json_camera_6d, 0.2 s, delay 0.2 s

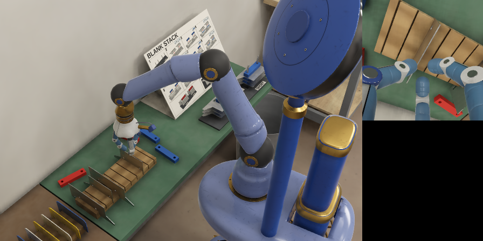R -184 98 1704, 1 72 70, -65 54 -54, 17, tips 0 -16 147, 14 8 147, -14 8 146. Base. Camera 1379, -1 -72 -70
{"arm": {"position": [-0.184, 0.098, 1.704], "rotation": [0.762, 0.445, -0.471, -0.647, 0.536, -0.542], "gripper": 0.017, "thumb": [0.000, -0.016, 0.147], "index": [0.014, 0.008, 0.147], "middle": [-0.014, 0.008, 0.146]}, "base": [0.000, 0.000, 0.000]}

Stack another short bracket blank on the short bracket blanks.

{"arm": {"position": [-0.184, 0.111, 1.715], "rotation": [0.793, 0.419, -0.442, -0.609, 0.549, -0.572], "gripper": 0.017, "thumb": [0.000, -0.017, 0.146], "index": [0.015, 0.008, 0.147], "middle": [-0.014, 0.008, 0.146]}, "base": [0.000, 0.000, 0.000]}
